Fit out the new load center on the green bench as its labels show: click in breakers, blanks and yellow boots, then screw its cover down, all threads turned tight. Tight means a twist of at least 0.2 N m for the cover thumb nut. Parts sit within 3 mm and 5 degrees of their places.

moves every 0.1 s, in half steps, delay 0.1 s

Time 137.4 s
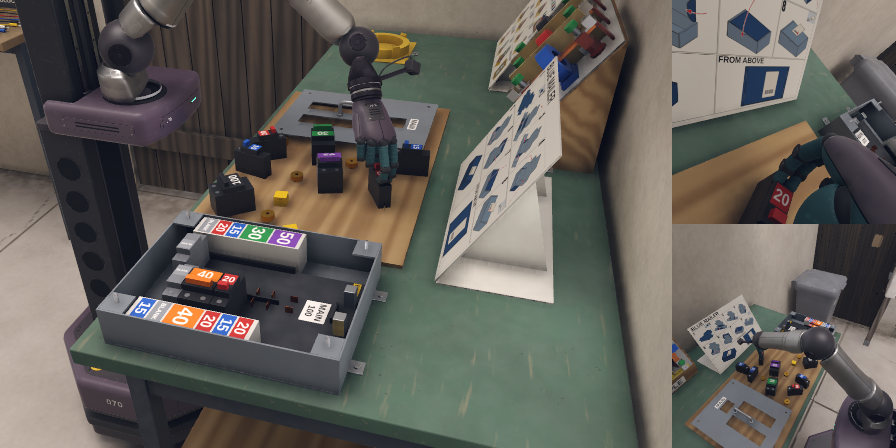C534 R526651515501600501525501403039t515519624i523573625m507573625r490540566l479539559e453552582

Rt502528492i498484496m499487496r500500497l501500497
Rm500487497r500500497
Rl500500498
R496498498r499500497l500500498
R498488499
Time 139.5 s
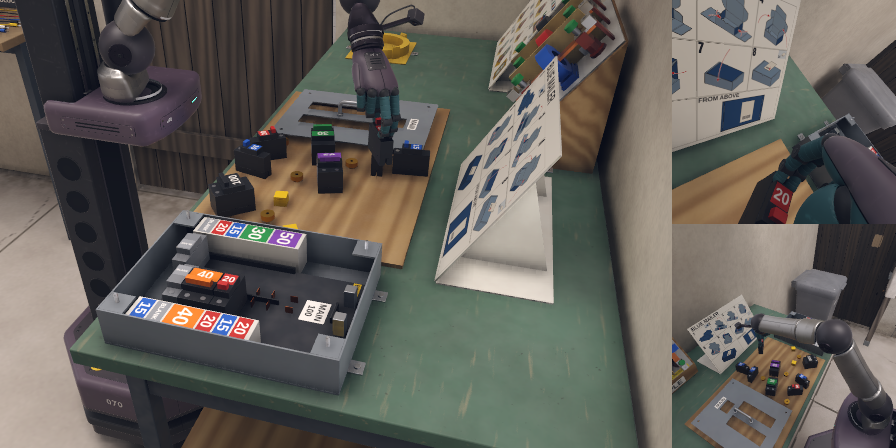C534 R524626514500600501524501403036t514521624i524572625m507572625r490543556l478542551e443543582

R407488422500520500500
R389490405498522499500
R374492394498524499500
R367494389500524500500
R365496389500524500500
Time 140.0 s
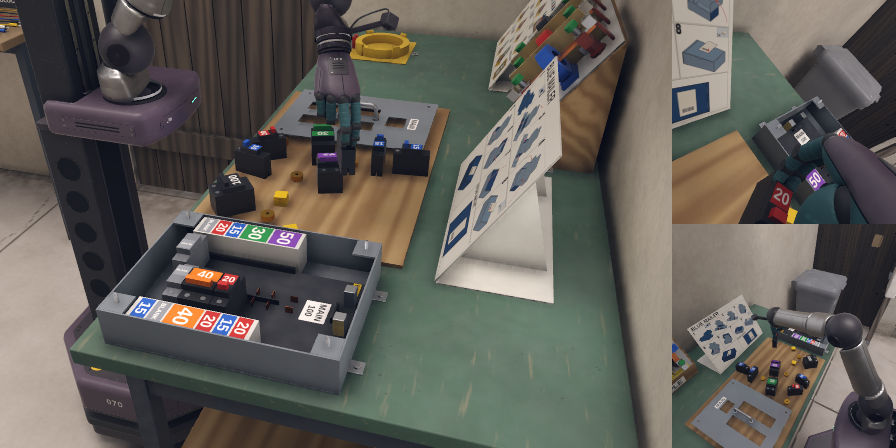C534 R506624498501600500510500400036t514521624i524572625m507572625r490543556l478542551e437539578

R364498388500524500500
R365502389498524499500
R365504389497524501500
R367510389497524501500
R372514394500522500500t504527492i498485496
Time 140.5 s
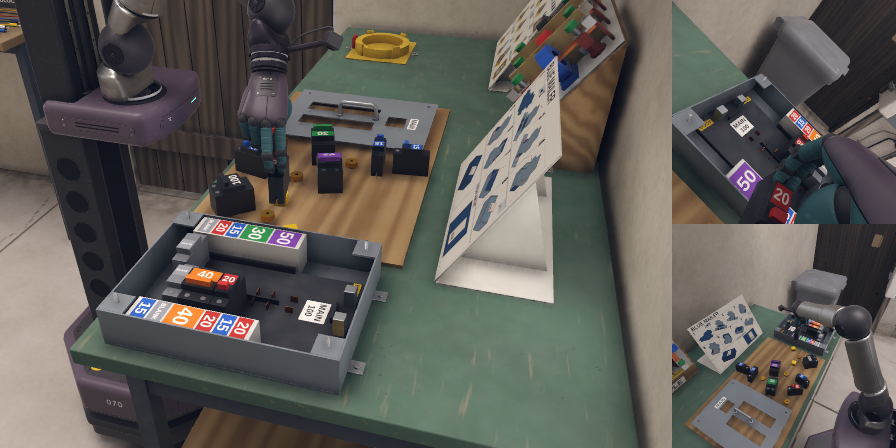C534 R477624474501600500492500400036t514521624i524572625m507572625r490543556l478542551e431537570

R386518406500522500500
R406518421498520499500
R431514443497516501500
R453508464497512501500
R475504482
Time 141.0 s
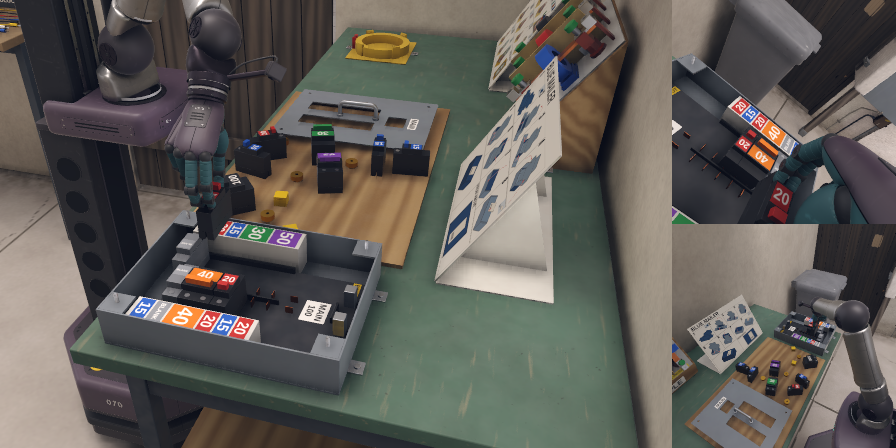C534 R454628455501600499476500403036t515521624i523572625m507572625r490543556l478542551e431539559

R490500493500504500500
hold
hold
hold
hold
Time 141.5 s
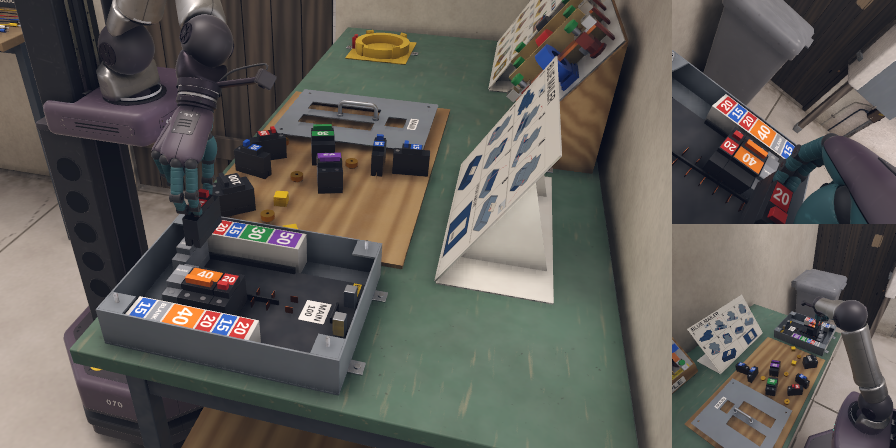C534 R451629453500600499473499404036t515521624i523572625m507572625r490543556l478542551e432540557

hold
R498498504
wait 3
R500514504496496500500
R501530507493494501500e510504502
R500550511490496502500t502527493m499488496
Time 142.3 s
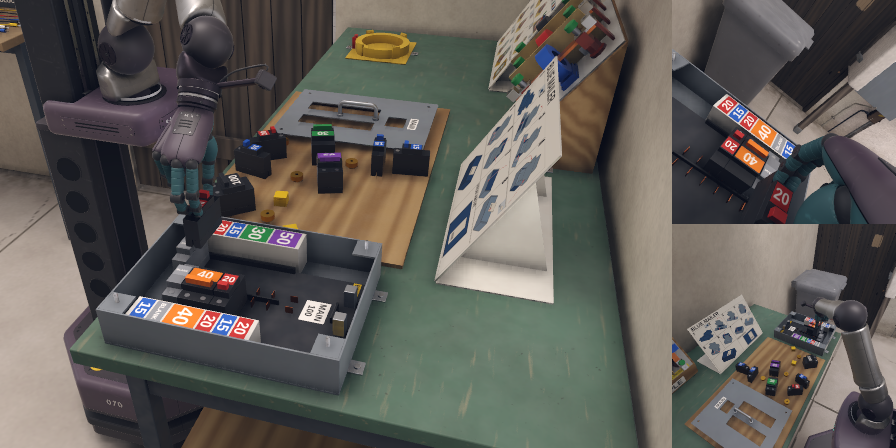C534 R451630453500600498474498403036t515521624i523572625m507572625r490543556l478542551e432540558

R500560511488498501500
R497562507490500502500
R494556504493500501500
R493538501496500500500
hold
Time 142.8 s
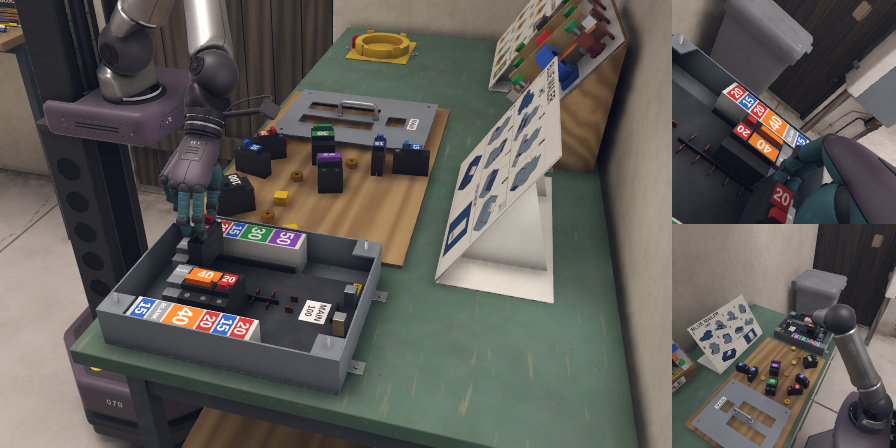C534 R451642454498600492476491403036t515521624i523572625m506572625r490543556l478542551e439544558

hold
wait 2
R498500499
R496504498
R496508498499500502500
R496510498
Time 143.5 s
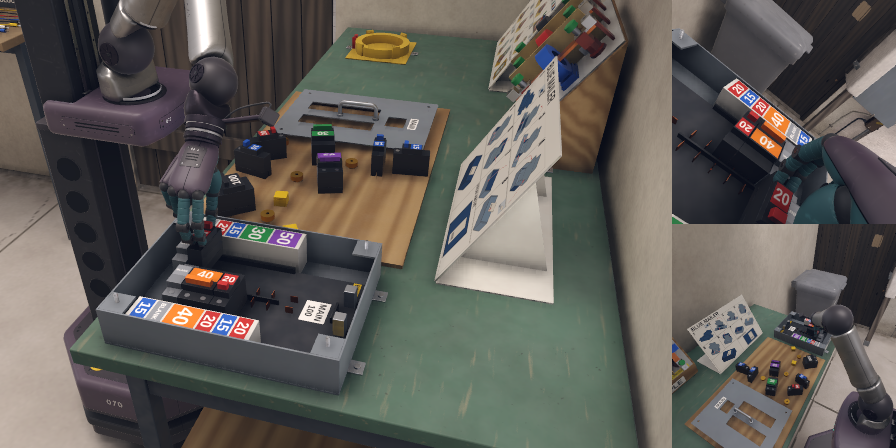C534 R451644454499600491476491403036t515521624i523572625m506572625r490543556l478542551e441546558

R499510502
R499508506
R500506509501500498500
R498504504505500498500
R497506497510500498500
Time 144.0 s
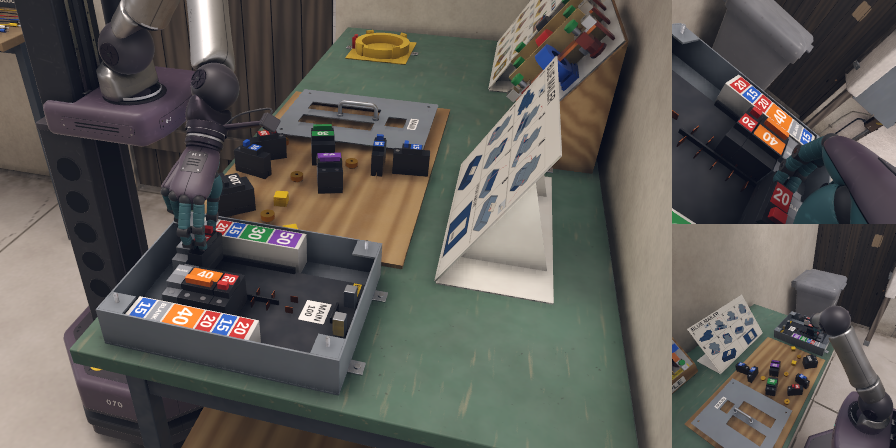C534 R451646454498600491476490403036t515521624i523572625m506572625r490543556l478542551e442547558

R494508493512500497500t501527492
R497508492512500497500
R496508494
R497510497505500498500
R498512499
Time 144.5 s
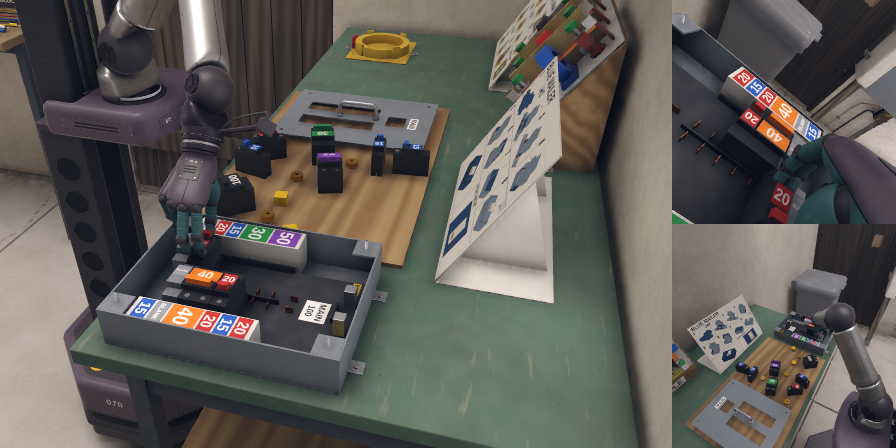C534 R450648453500600498475498403036t514521624i523572625m506572625r490543556l478542551e439546552

R498512499
R499516502
R499522502
R499526502
R499530502t504528492i499486497
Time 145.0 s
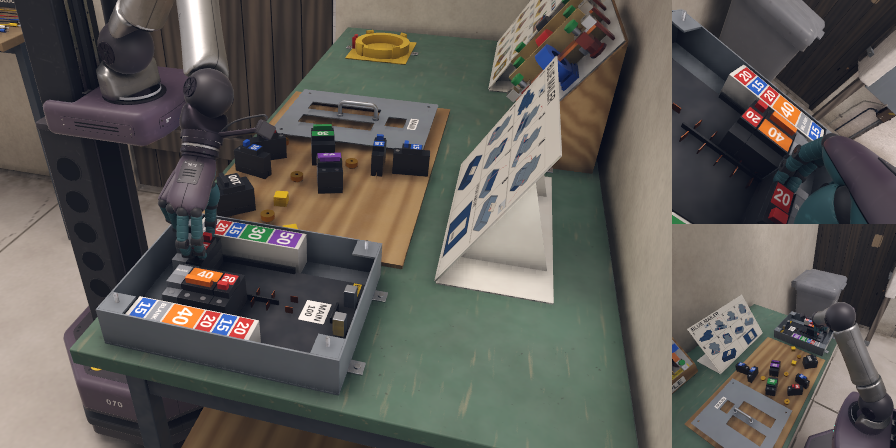C534 R451649453501600499475499403036t514520624i523572625m506572625r490543556l478542551e438547551

R498534504
R498538504
R498544504
R498548504
R502502496500500500500
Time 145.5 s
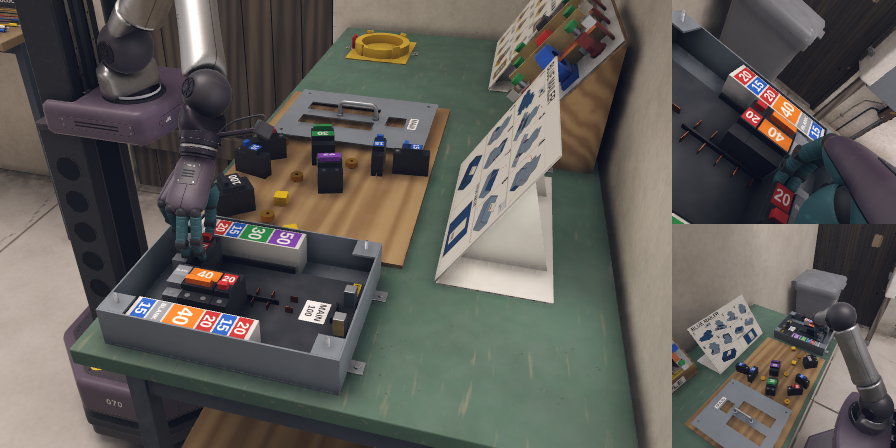C534 R450649452502600499476499403036t514520624i523571625m506571625r490543556l478542551e438547550

hold
R502502496
hold
hold
hold
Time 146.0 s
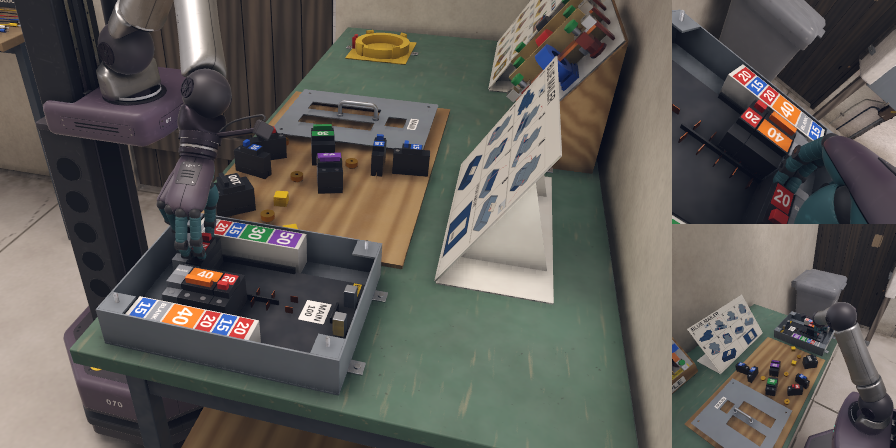C534 R450649452502600499475500403036t514519624i523571625m506571625r490543556l478542551e438546550

R501494498
R501486498
hold
R501486498
hold
hold
R497498501500500500500
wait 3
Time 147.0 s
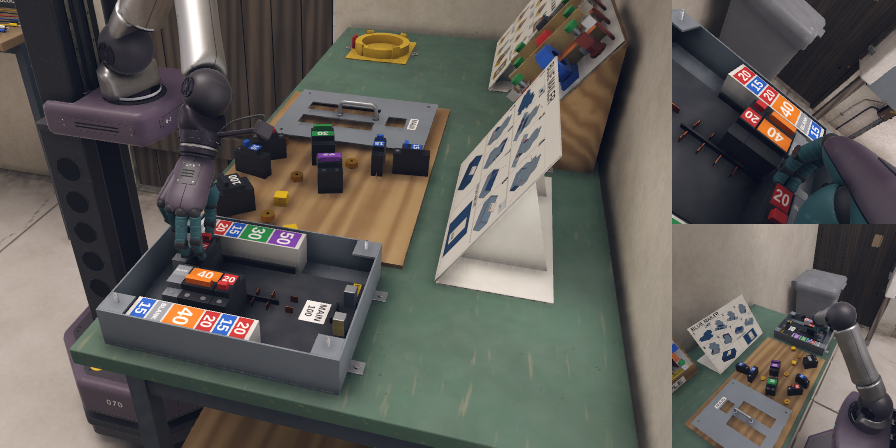C534 R450649452501600500475500403036t514520624i523571625m506571625r490543556l478542551e438546551

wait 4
Rt502521495i499491498m500492497
R500492500t500506499i500497499m500498499
R501486498498500499500t500499500i500501500m500501500
Rt500497500i500503500m500503500
R501488498t500496500i500506500m500505500
Rt501491500i500511500m500511500r500499502l500499501
Rt501493500r500498506l501498505
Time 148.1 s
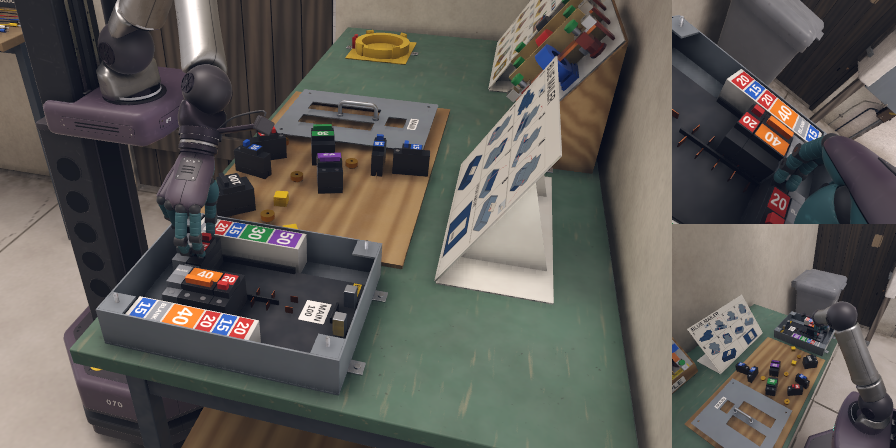C534 R451647452502600499475499403046t514515624i523576625m506576625r490543556l478542551e437546551

Rt501496500r500498504l500498504
R499500502r500498506l501499506
Rr500499505
Rt500501500l501500504
Rr500500502
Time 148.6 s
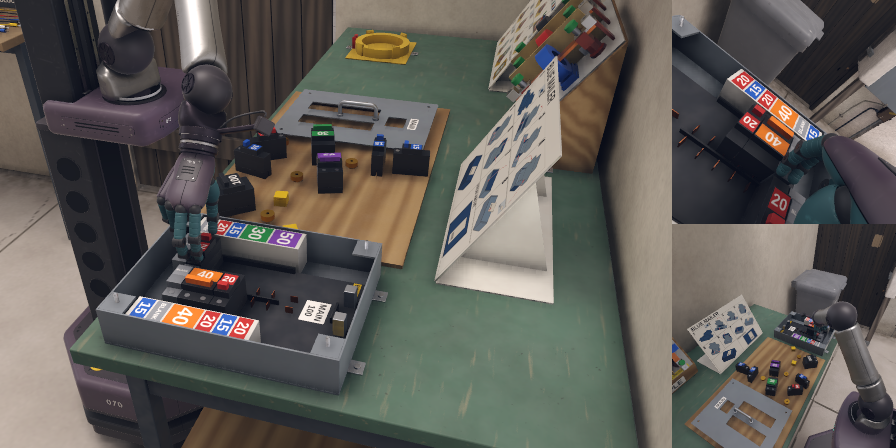C534 R451647452501600499475499403059t515510624i523583625m506583625r490540564l479539558e437546551

Rr500500501
R497496501r500500501
R497492501
R497482501
R501468503500498500500
R509456510500492500500
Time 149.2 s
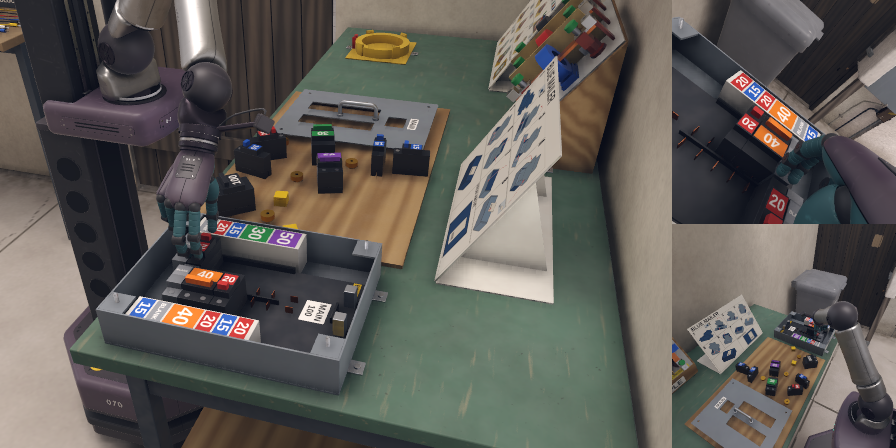C534 R451646452501600499475499403058t515510624i523583625m506583625r490540566l479540560e437545551

R521452522500484500500
R541456542500470500500
R562466562500458500500
R587476586500448500500
R605482605500444500500
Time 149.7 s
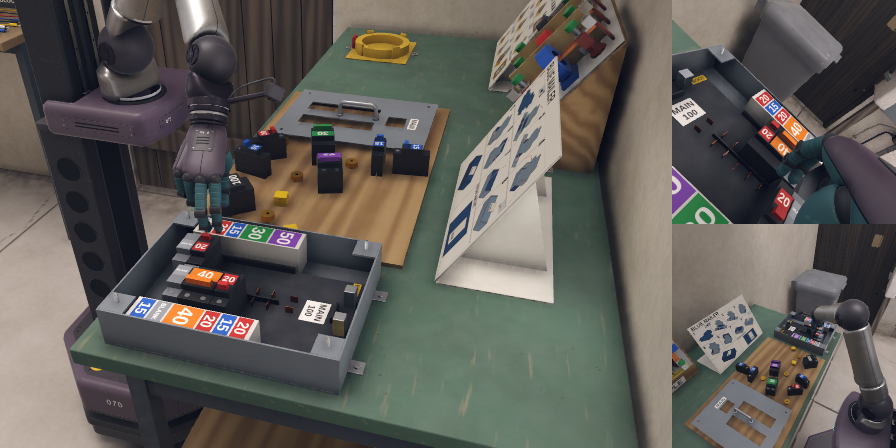C534 R459637459501600499494499400058t515510624i523583625m506583625r490540566l479540560e431539557

R619488618500442500500
R623492624500440500500
R624496625500440500500
R624496625500440500500
R624496625502440501500
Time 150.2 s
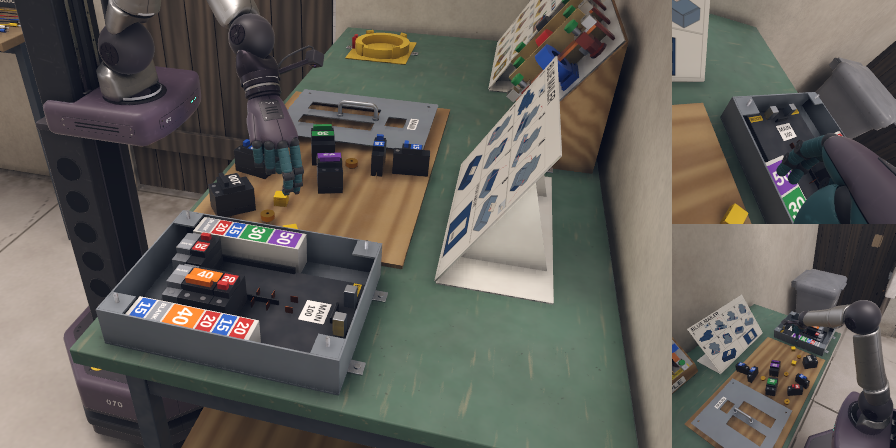C534 R485635484501600499537499407058t515510624i523583625m506583625r490540566l479540560e425534566

R624496625502440501500
R625496623501442498500
R625498623501442498500
R625500623501440498500
R625500623500440500500
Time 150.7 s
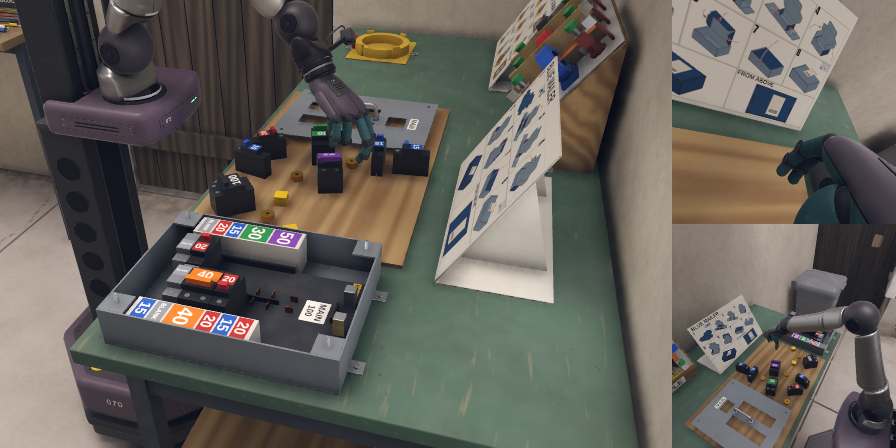C534 R512635510501600500573499432058t515510624i523583625m506583625r490540566l479540560e426535566

R623500622501440498500
R617500617501442498500
R602498601501444498500
R584498583501448498500
R559498559501458498500
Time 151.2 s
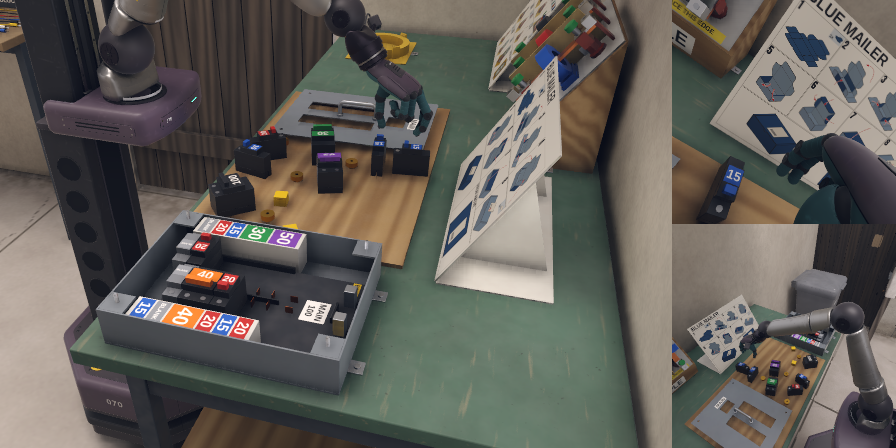C534 R538635535500600500595500469058t515510624i523583625m506583625r490540566l479540560e434540560

R539498537501472498500
R518498519
hold
R499498502500498500500
hold
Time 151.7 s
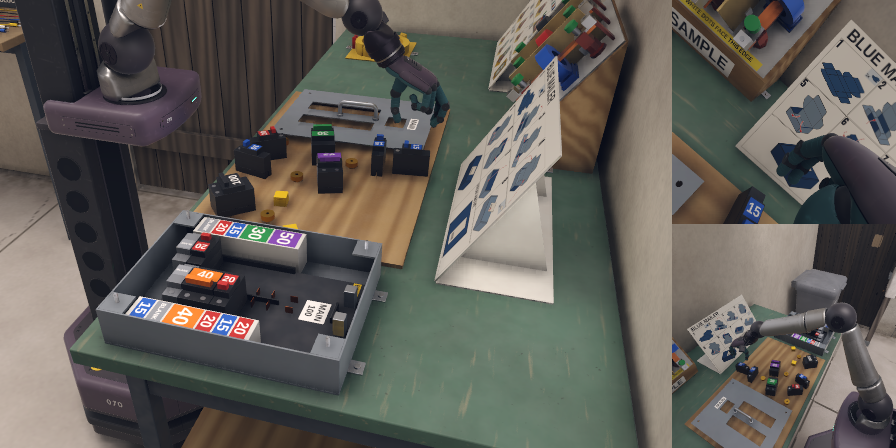C534 R545635541501600500599499485058t515510624i523583625m506583625r490540566l479540560e438544555

hold
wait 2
R497516501
R497532503502502501500
R495544502
R495548502500504500500
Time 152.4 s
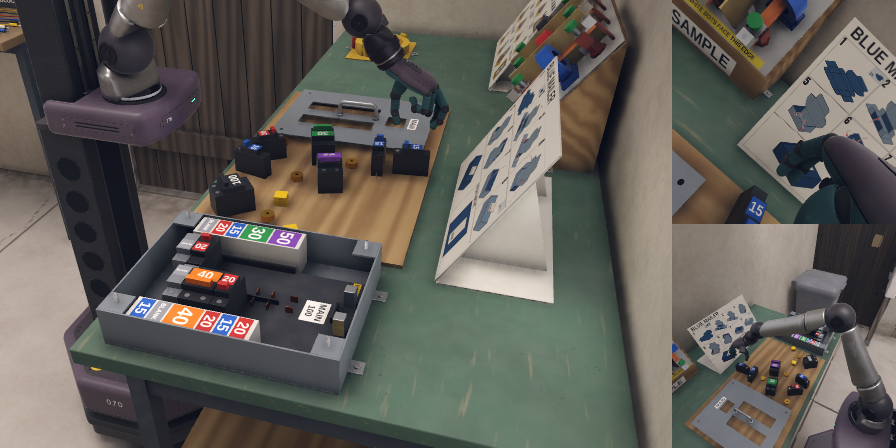C534 R545638542500600500599500485058t515510624i523583625m506583625r490540566l479540560e439545555

R496552500
R496556500
R497548501
R498534499
R498518499
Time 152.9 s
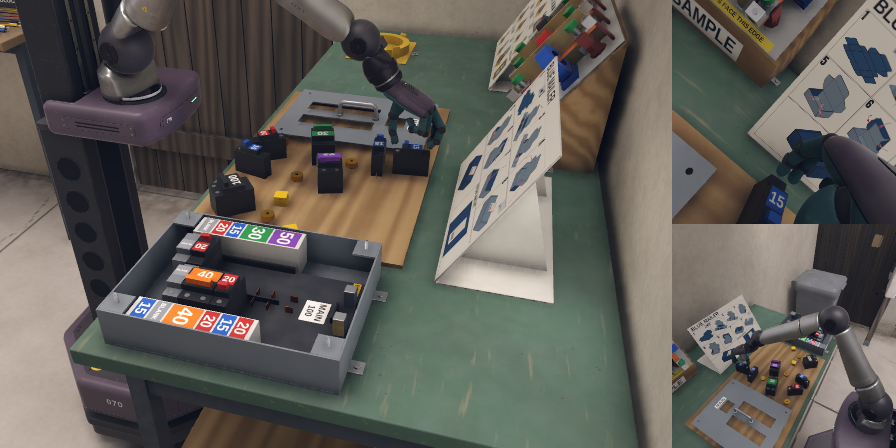C534 R544649542500600500599500484058t515510624i523583625m506583625r490540566l479540560e443548555

hold
hold
hold
hold
Rm500500501
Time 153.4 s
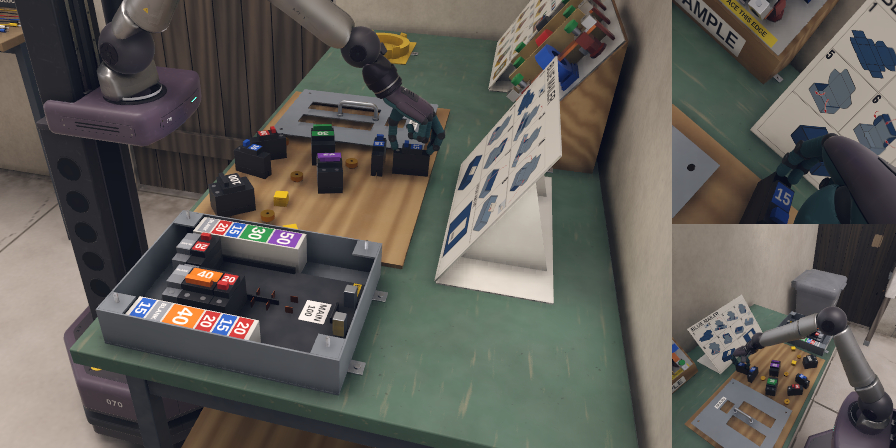C534 R544651542500600500599500484058t515510624i523583625m506583625r490540566l479540560e444549554

R496500498
hold
hold
Rm500501500
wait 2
R497500501501504503500t500512500i500488500m500488500
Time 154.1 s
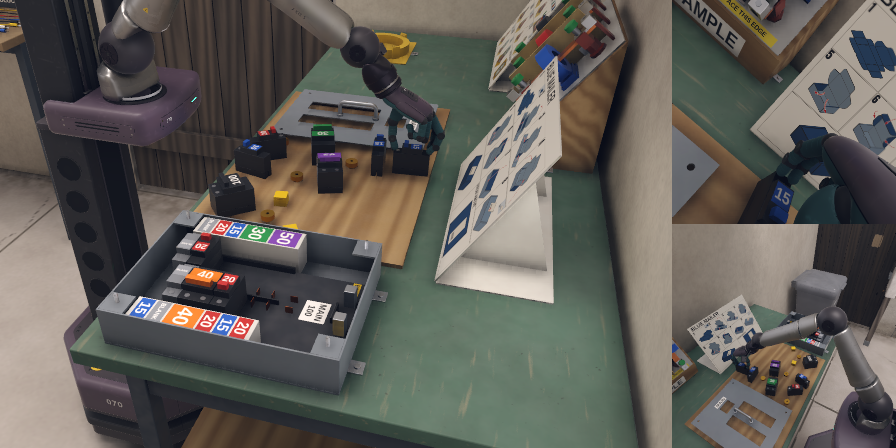C534 R544651542501600500599499484058t515510624i523583625m506583625r490540566l479540560e444549554

R497500501501506503500
Rt500512500i500502500m500488500
R497502501500504500500i500504500m500496500
Rt501508499i500494499m500496499r500500499l500500499
Rt502518496i499484498m499491497r500500497l500500497
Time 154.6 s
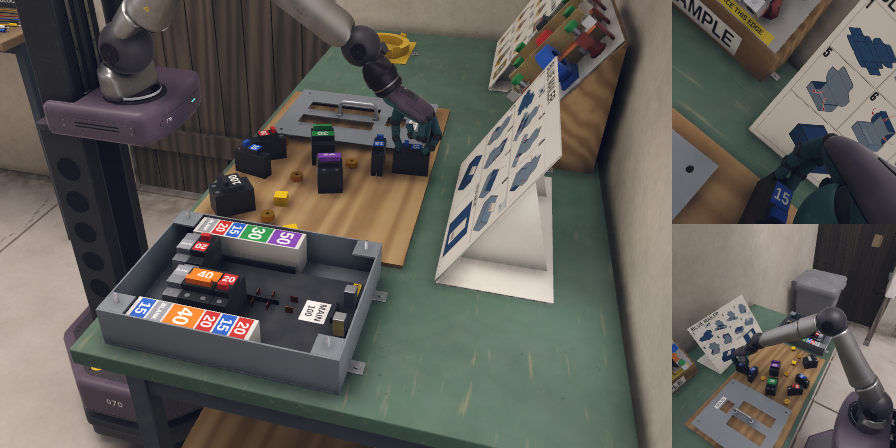C534 R544651542500600500598500481042t515520625i524579626m507574626r490540566l479540560e444549556

Rt503527492i499482497m499487495
Ri499487497r500500497
Rt503528491i499484496m500485495r500500497l501501498
Rl501501498
Ri498485497r500500497l501501498
R497498501l500500498
R497488501m499486496r500501497l500500498
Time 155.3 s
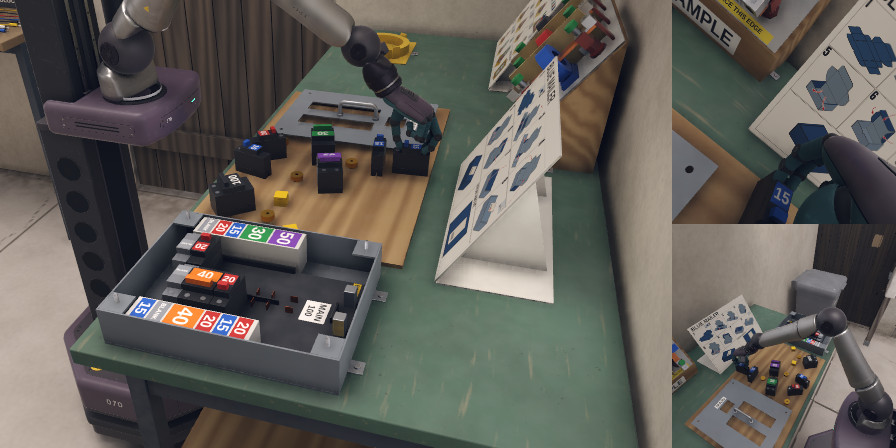C534 R544651542500600500598500480036t515521624i524572625m507573625r490540560l479541554e445549556

R497474501
R498446499r500501498l500501498e479484497
R498424499
R498408499
R498404499r499501499l500501499
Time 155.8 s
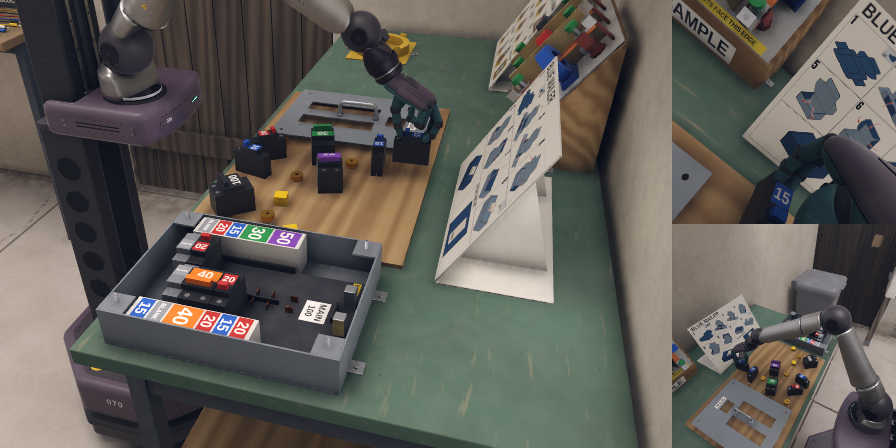C534 R544642542500600500598500480036t515522624i523573626m506573625r490541557l478541552e441546556

R498414499
R498434499
R498460499
hold
hold
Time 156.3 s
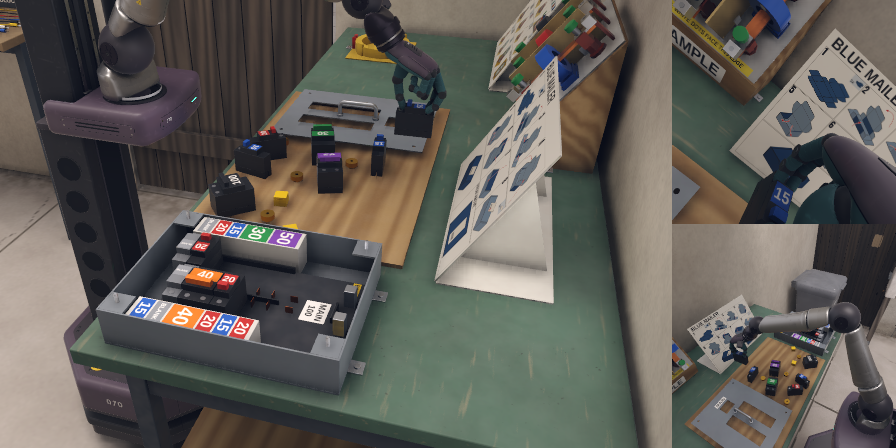C534 R544628542500600500598500480036t515522624i523573626m506573625r490542556l478542551e436542558

R497496501
hold
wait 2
R491490492
R480480480
R459478458
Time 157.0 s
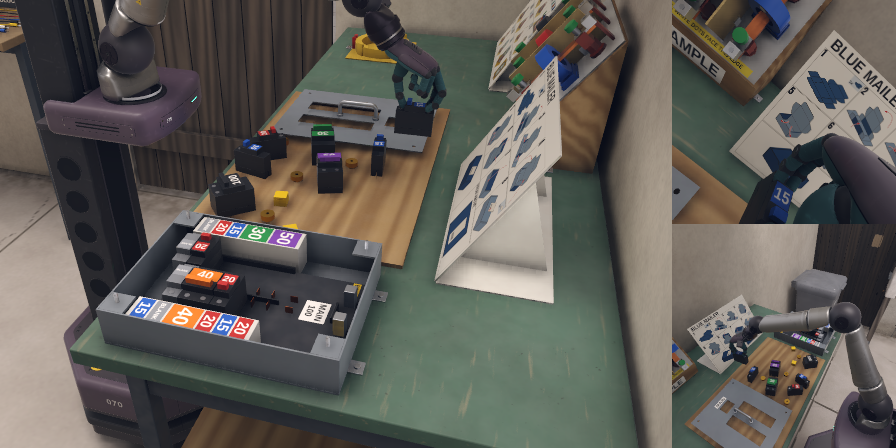C534 R544627542500600500598500480036t515522624i523573626m506573625r490542556l478542551e435542558

R440480439
R418486414
R402490396500502500500
R389492384500514500500
R383494379500528500500
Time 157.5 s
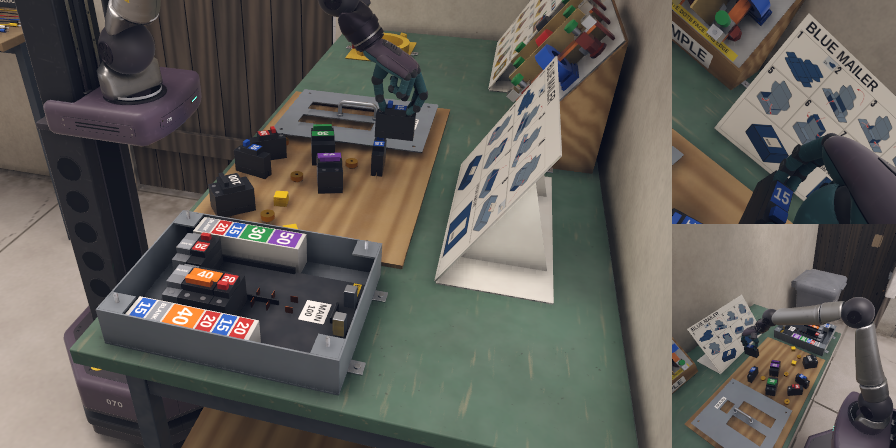C534 R531624528500600500598500480036t515522624i523573626m506573625r490542556l478542551e425538553

R381496378500548500500
R380498375500564500500
R380498375500576500500t501528492i499484496r500501499
R380498375500580500500
R380498375500582500500
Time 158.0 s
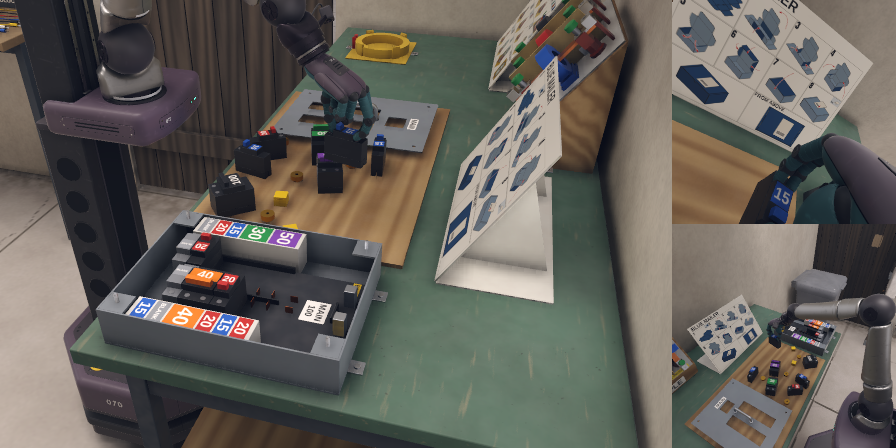C534 R506624502500600501585500447036t515522624i524573625m506573625r490542556l478542551e414533556

R380500375500584500500
R380504375498584499500
R380506375498584499500e532510497
R382512376497584501500t504528491e540518485
R387514380499582502500e551526474
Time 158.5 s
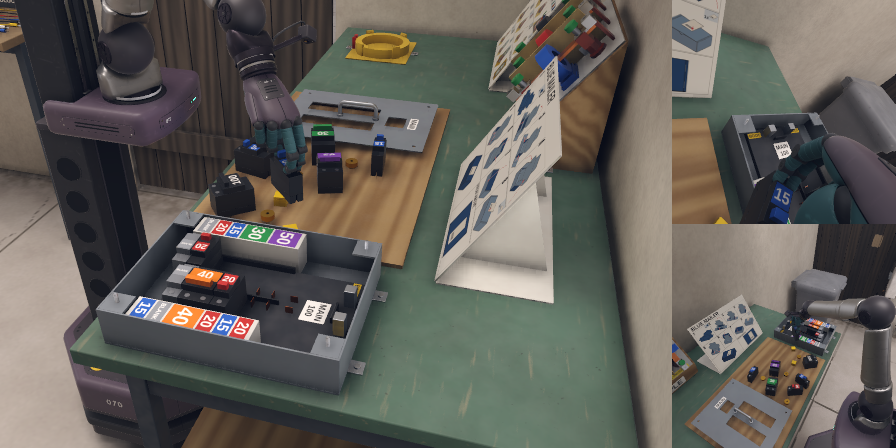C534 R480625475502600501539500408036t514521624i524572625m506573625r490543556l478542551e416532560

R400516395499580502500e558532473
R416512413497576501500e560534472
R440510439497560501500
R459504458497542501500
R478502480499522502500
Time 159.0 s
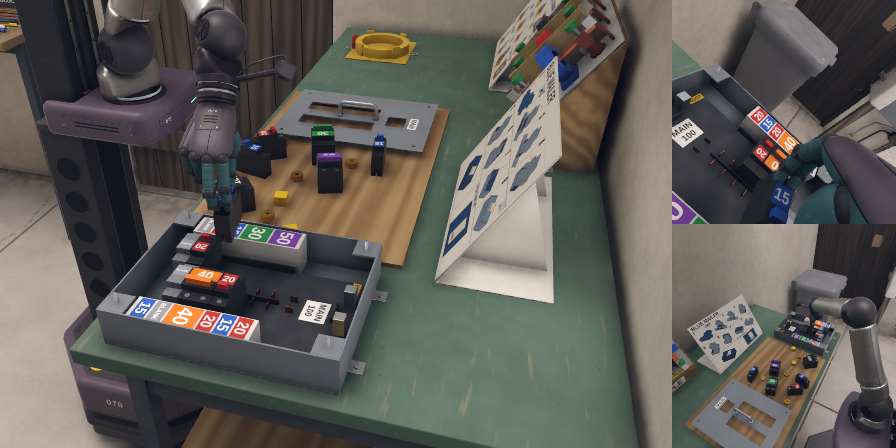C534 R460628454501600500484500401036t514521624i524572625m506573625r490543556l478542551e427538554

hold
hold
hold
hold
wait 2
R499498502
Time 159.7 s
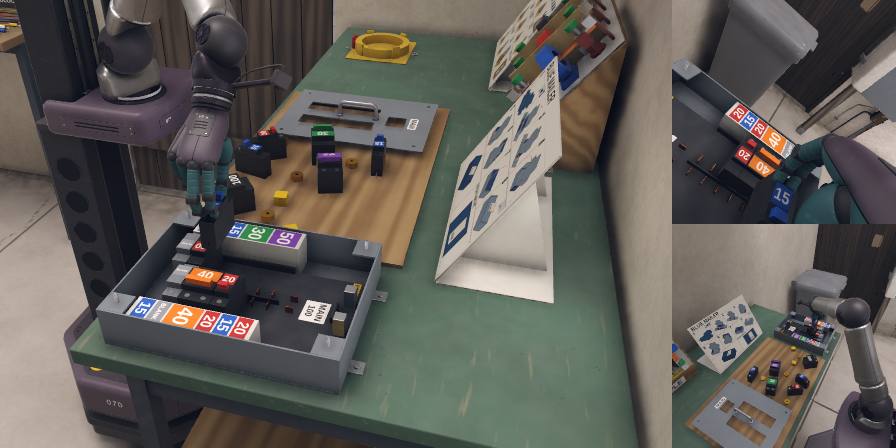C534 R457628451500600499474500403036t514521624i524572625m506573625r490543556l478542551e429540553

Rt504528492
hold
hold
R500514504496506500500
R499530506491508500500
R500550511488508501500
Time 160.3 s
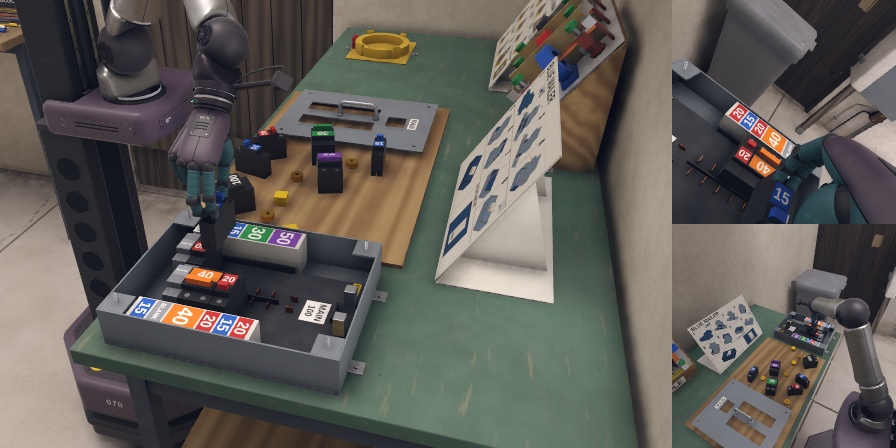C534 R458630451500600498473499404036t515521624i524572625m506572625r490543556l478542551e430540553

R500558509488504501500
R497562507490502502500
R494556504491500500500
R493538501
hold
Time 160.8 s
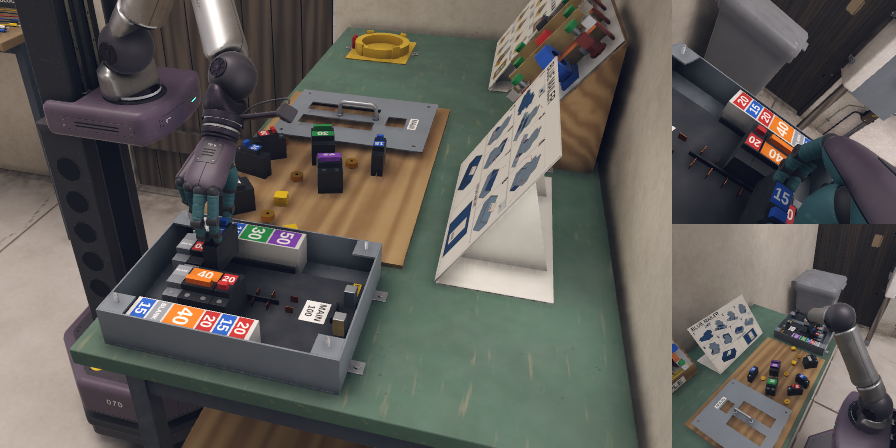C534 R458642452499600491470491405036t516521624i524572625m506572625r490543556l478542551e439545555

hold
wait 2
R499500502
R497504501501498503500
R496508500501496503500
R496510500
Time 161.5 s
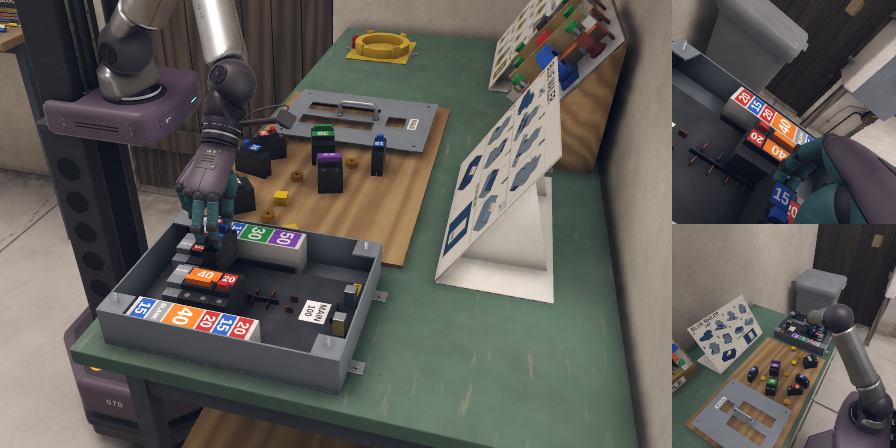C534 R457644452499600490471490405036t516521624i524572625m506572625r490543556l478542551e440546555

R497510501
R499508506
R500506509
R499504506505500498500
R498504499510500498500
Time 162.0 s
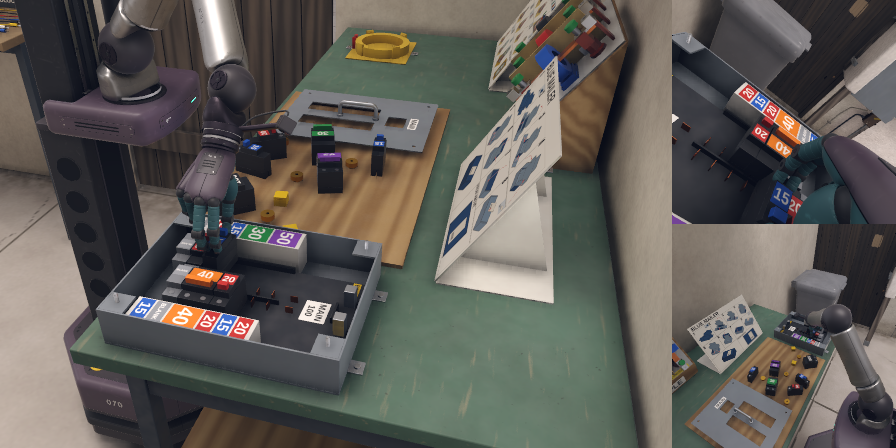C534 R457646453498600491472491404036t515521624i524572625m506572625r490543556l478542551e441547554

R496508494512500497500
R496510494515500496500
R496510494
R497512497
R498512499
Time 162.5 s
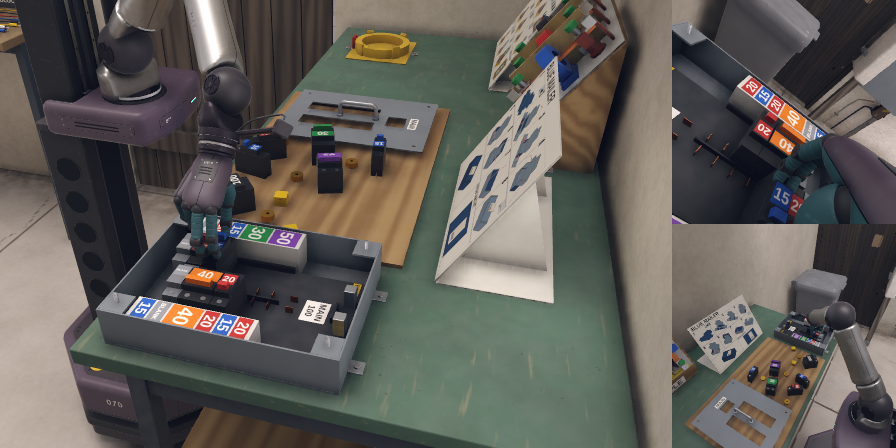C534 R457648451500600498472498404036t515521624i524572625m506572625r490543556l478542551e438547549

R499512502
R499516502
R499520502
R499526502
R499530502
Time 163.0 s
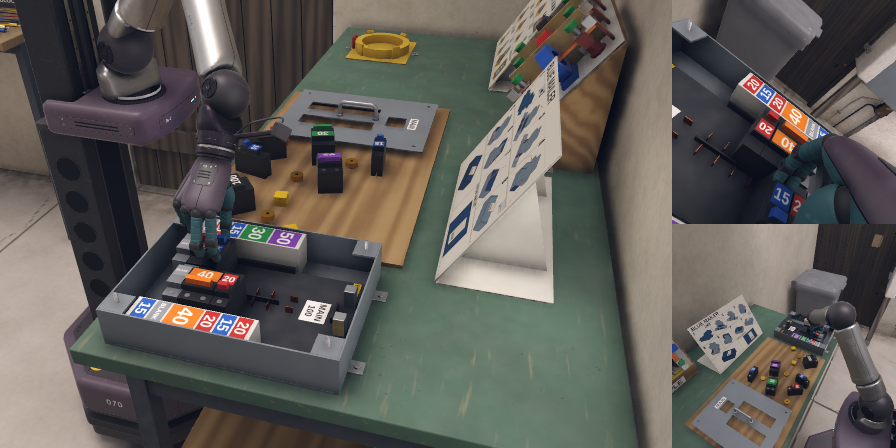C534 R456649451501600499472499404036t515521624i524572625m506572625r490543556l478542551e438547548

R498534504
R498538504
R500542504
R500548504
R502502496500500500500
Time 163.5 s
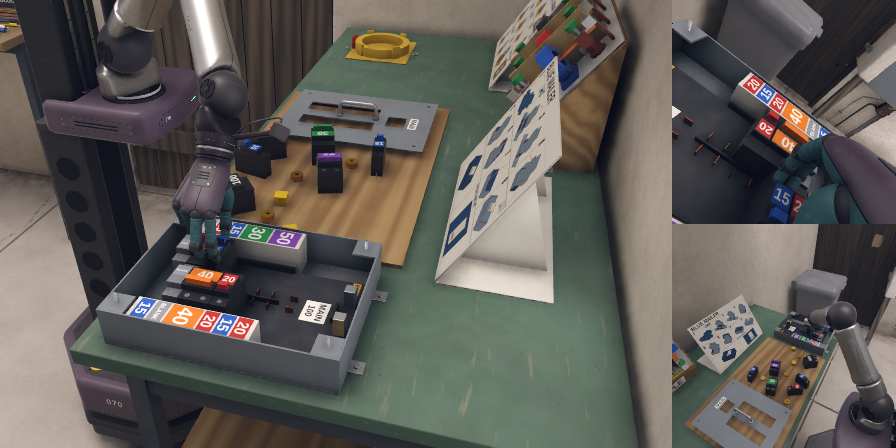C534 R456649451502600499472499404036t515521624i524572625m506572625r490543556l478542551e437548547

hold
hold
hold
hold
hold
R501494498
